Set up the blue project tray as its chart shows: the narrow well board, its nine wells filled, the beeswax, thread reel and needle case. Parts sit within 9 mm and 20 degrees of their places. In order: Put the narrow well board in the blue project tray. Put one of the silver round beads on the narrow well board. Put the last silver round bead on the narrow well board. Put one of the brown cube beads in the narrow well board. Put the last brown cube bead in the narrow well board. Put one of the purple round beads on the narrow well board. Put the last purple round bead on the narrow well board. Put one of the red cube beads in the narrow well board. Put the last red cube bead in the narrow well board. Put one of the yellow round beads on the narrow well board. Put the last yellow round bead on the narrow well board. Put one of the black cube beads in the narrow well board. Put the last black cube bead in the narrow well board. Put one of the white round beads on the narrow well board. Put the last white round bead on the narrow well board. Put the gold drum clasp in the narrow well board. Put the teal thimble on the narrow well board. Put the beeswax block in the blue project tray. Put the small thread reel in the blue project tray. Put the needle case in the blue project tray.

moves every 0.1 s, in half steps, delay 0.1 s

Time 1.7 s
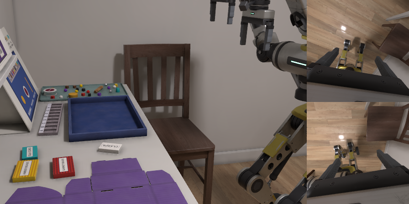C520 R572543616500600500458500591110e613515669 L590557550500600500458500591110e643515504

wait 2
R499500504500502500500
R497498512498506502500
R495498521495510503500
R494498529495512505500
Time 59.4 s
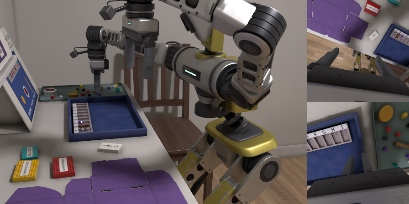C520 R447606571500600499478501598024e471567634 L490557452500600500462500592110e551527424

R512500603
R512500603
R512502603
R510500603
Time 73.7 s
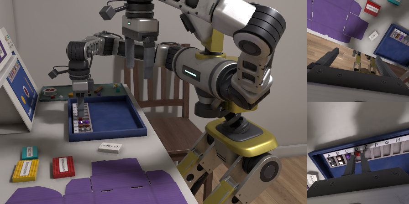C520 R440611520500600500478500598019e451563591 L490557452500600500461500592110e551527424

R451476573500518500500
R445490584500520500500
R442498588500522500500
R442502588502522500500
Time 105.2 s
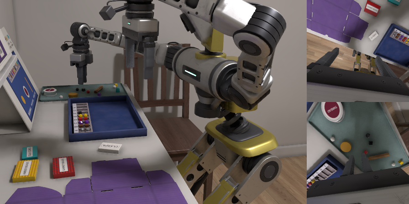C520 R427606598500600500527500596022e480571642 L490557452500600500462500592110e551527424

R492518545500512500500
R496522518502506500500
R500516502
R500508500
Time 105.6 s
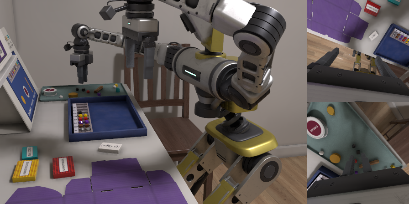C520 R426610608500600500536500593022e485572645 L490557452500600500462500592110e551527424

hold
R500502500
hold
hold
R500508500498508500500
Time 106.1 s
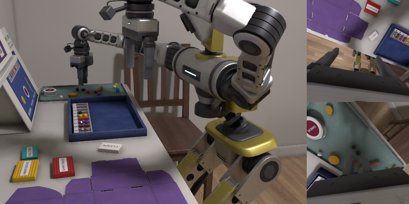C520 R426611608500600500536500593022e485573645 L490557452500600500462500592110e551527424

R500516500498516500500
R500520500500512500500
R500520500
R500518500
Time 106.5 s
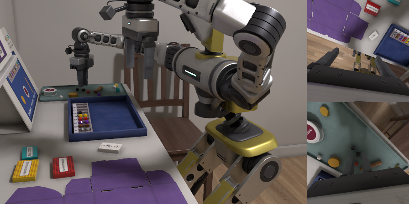C520 R426613608500600500543500590022e486573646 L490557452500600500462500592110e551527424

R500516500
R500510500
R500504500
hold
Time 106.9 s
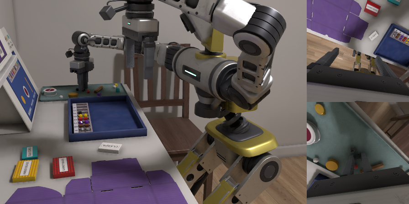C520 R426617608500600500543500590022e486573646 L490557452500600500462500592110e551527424

R500500500500500500478
hold
R500502500
hold
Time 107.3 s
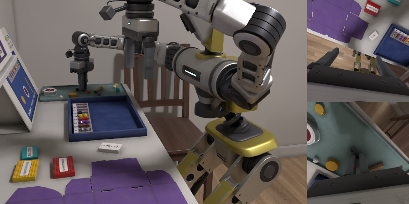C520 R426617608500600500543500590011e486573646 L490557452500600500462500592110e551527424

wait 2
R500480500
R501458496500498500500
R506448471500492500500
R510454443500484500500
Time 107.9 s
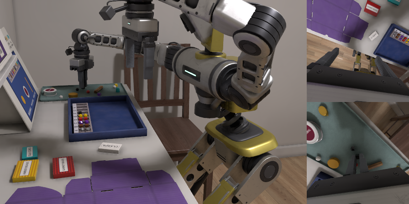C520 R426613608500600500542500591011e485573646 L490557452500600500462500592110e551527424

R516470416500476500500e467482474
R520488398500474500500e460478469
R522496390500474500500
R522500390498474500500
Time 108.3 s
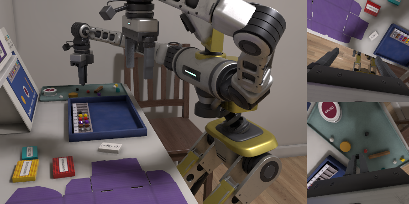C520 R429606592500600500528500596011e479570641 L490557452500600500462500592110e551527424

R522500390498474500500
R522500390500474500500
R522500390500474500500e449478434
R522500390498474500500
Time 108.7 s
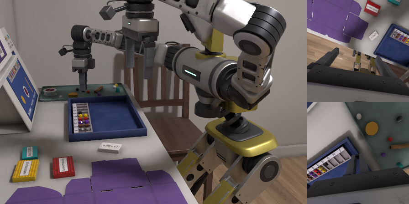C520 R434606568500600500509500600011e467567630 L490557452500600500462500592110e551527424

R520500390498474500500
R521506394498474500500
R518514410500474500500
R513524431500478500500
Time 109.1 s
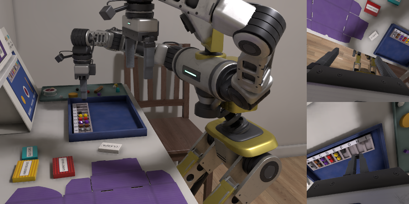C520 R438606545500600500490500599011e458563613 L490557452500600500462500592110e551528424

R506528462498486500500
R503528488498494500500
R500518500
R500510502
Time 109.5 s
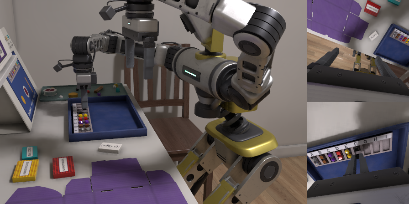C520 R440612535500600500479500598011e454565606 L490557452500600500462500592110e551528424

hold
hold
hold
R500506500
R500514502
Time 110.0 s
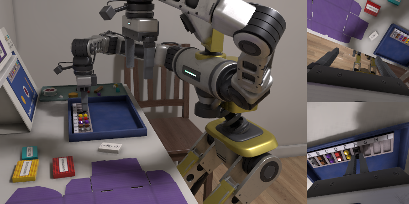C520 R440613536500600500478500598011e454565606 L490557452500600500462500592110e551528424

R500516502500498500500
R500510500500498502510
R500506500500500502506
hold
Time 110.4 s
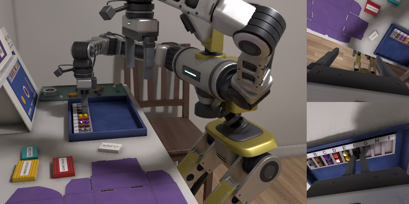C520 R440616536500600500478500597021e454567606 L490557452500600500462500592110e551528424

hold
hold
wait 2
R500478500
R501458504500502500507
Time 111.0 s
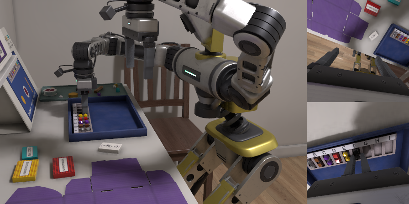C520 R440616536499600500478500598017e454567607 L490557452500600500462500592110e551528424

R508452530500512500500
R513460562500524498500e525484555
R517476583500532498500e537490576
R520492588500536500500
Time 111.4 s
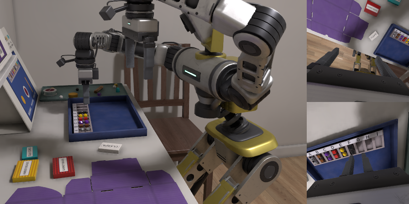C520 R442607542500600500487500599024e457563612 L490557452500600500462500592110e551528424

R521500591502536500500
R521500593502536500500
R519500592500536500500
R519500592500536498500
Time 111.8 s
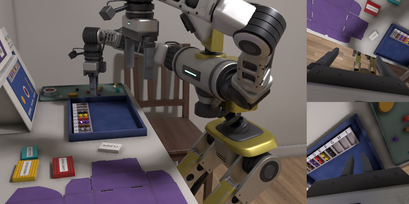C520 R446606562499600500513500599024e467565629 L490557452500600500462500592110e551527424

R519500592500536498500
R519500590500536500500
R519500590502536500500
R521500593502536498500
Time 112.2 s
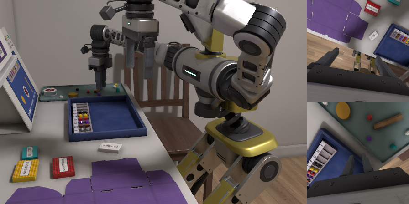C520 R450606581499600499539501592024e482570643 L490557452500600500462500592110e551527424

R521500593500536498500
R519500592500536500500
R519500592502536500500e574530524
R519502590502536500500e571524520
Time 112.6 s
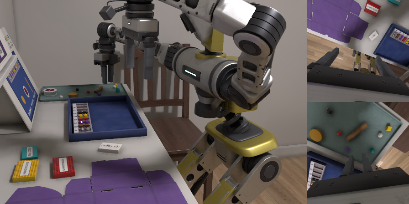C520 R454606601500600499562501578024e499576652 L490557452500600500462500592110e551527424

R519506582500534500500e570510515
R515512571500528498500e561498511
R509518543500518498500e543492507
R504520517502508500500e526490504
